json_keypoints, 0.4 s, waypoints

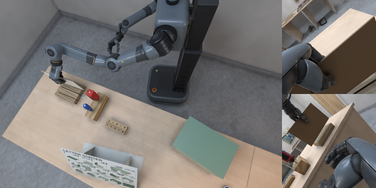R 455 58 78, -31 94 -12, 94 28 -17, 36, tips 17 21 124, 26 73 125, 6 73 124, -15 73 121. L 738 367 180, 1 -1 -100, -28 -96 1, 0, tips 16 -41 123, 24 -54 124, 6 -53 124, -13 -52 121. Base. Camera 52 729 1094, 14 -32 -94, -99 -14 -9
{"right": {"points": [491.6, -55.7, 92.9, 428.5, 49.7, 82.8, 481.3, 65.5, 73.4], "thumb": [16.6, 20.5, 123.6], "index": [25.9, 73.0, 124.8], "middle": [5.6, 73.1, 124.4], "ring": [-14.9, 73.1, 120.9]}, "left": {"points": [736.8, 369.0, 300.3, 735.6, 357.8, 180.4, 741.3, 376.9, 180.3], "thumb": [15.8, -40.9, 122.8], "index": [24.1, -53.8, 123.9], "middle": [5.6, -53.3, 124.2], "ring": [-13.1, -52.4, 120.8]}, "base": [0.0, 0.0, 0.000]}

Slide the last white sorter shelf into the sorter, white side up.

{"right": {"points": [491.0, -55.2, 93.7, 427.9, 50.1, 83.4, 480.8, 66.0, 74.0]}, "left": {"points": [725.9, 440.7, 362.6, 739.8, 423.9, 244.1, 747.6, 442.4, 244.1], "thumb": [25.8, -84.9, 93.8], "index": [22.0, -28.1, 109.1], "middle": [5.6, -38.8, 115.8], "ring": [-12.1, -45.4, 117.8]}, "base": [0.7, 0.0, 0.000]}
